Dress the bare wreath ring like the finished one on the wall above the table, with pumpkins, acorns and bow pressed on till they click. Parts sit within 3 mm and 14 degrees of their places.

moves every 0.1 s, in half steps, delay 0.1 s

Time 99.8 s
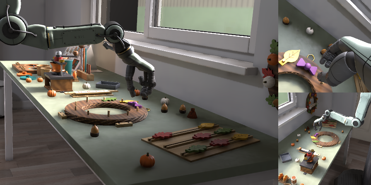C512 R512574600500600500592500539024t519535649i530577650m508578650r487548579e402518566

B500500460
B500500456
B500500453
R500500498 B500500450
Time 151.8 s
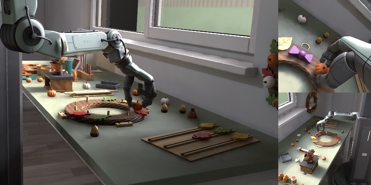C512 R510582593500600500595500531035t520527649i531582650m508580649r486551568e425518516

Rt500496499
Rt500498500i500503500r500499501
R500496500t500501500m500503500r500498506
R500478500t500498500i499504499m500506500r500499506
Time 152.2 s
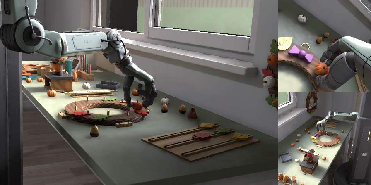C512 R510582593500600500595500531041t520524649i531585650m508583649r486551569e425518516

R504458502500498500500t500494500i499507500m500509500r500499507
R524446515500486500500t500490500i500510500m500510500r500499506
R549446531500472500500t500493500i500507500
R569466546500462502500t500497500
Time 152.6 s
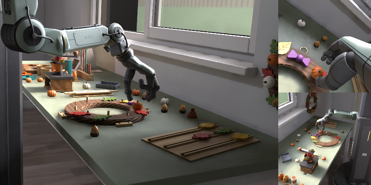C512 R514572596501600500592500538057t519518649i531594650m508594650r486549578e429518520

R581492554500454502500r500500501
R583510554502454500500
R577522548502458498500
R551534531502472498500
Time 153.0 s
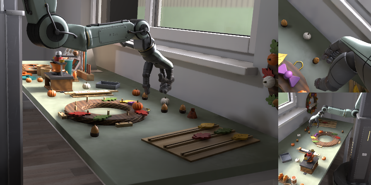C512 R531571607499600500574501567061t519516649i531596650m508596650r486549579e447513532

R524540513502486500500
R506530504
hold
hold
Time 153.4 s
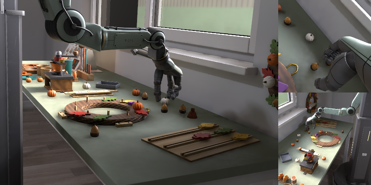C512 R537578610499600500567501574061t519516649i531596650m508596650r486549580e451511534

hold
R502510518t500502500i500499500m500499500
R505520532t500505500i500495500m500496500
R505524528500500498500t500509500i500492500m500492500
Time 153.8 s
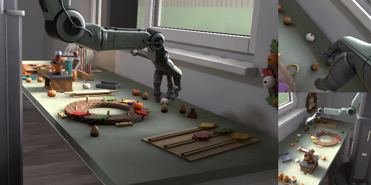C512 R537579613500600500567500574059t519517649i531595650m508595650r486549580e453509537

R502528518t500511500i500490500m500490500
R502526508t500511500i500489500m500489500
R500522502t500510500i500489500m500489500
R500520500t500510500i500489500m500489500
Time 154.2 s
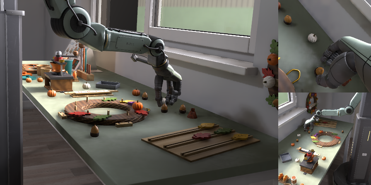C512 R538585616500600500567500574035t519529649i531583650m508583650r486549580e455508539

R500520500t500510500i500489500m500489500
R500512500t500510500i500495500m500495500
Rt500499500i500498500m501500500
Rt500503498m500499499
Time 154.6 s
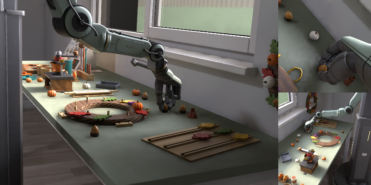C512 R538588617500600500567499574017t519538650i531573650m508574650r486549580e456508539

Rt501506497i499496498m500496498r500500497
Rt501510497i499495498m500495498r500500496
hold
Rr500500497
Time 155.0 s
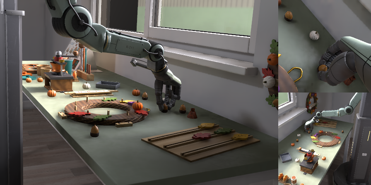C512 R538589616500600500567500574016t520538648i531573650m508573649r486549576e456508539

Rr500500497
Rr500500497
Rr500501497
R500496500r500501497
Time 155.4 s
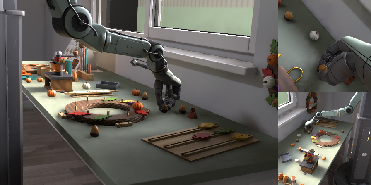C512 R538589616500600500567500574016t520538648i531573650m508574650r486549573e456508539

R498474500
R492448502m499495498r500501497
R466436507
R436438514
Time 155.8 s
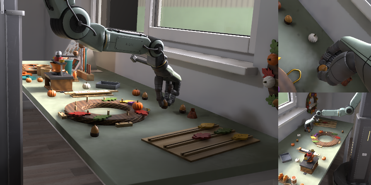C512 R536581617501600501567499574016t520538648i531573650m508573649r486550569e451510537

R410458520r500501499
R393482525
R383498527
R385502527
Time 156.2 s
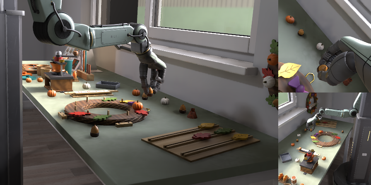C512 R515573621501600500567499574016t520538648i531573650m508573649r486551568e438515532

R405504522
R430506516
R460506509
hold
